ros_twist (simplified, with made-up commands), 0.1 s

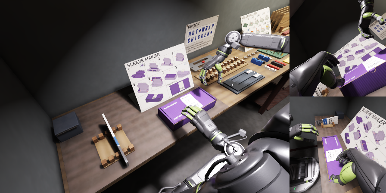R 431 -221 986, -45 13 -89, 59 78 -19, 50, tips 15 14 125, 21 79 126, 4 79 125, -12 80 122, -27 82 110. L 354 -3 939, 82 0 -57, -57 1 -82, 50, tips 15 -14 125, 21 -79 126, 4 -79 126, -13 -80 122, -28 -82 110. Base. Camera 71 380 1495, 64 -34 -69, -53 -85 -7

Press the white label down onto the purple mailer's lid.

finished: true
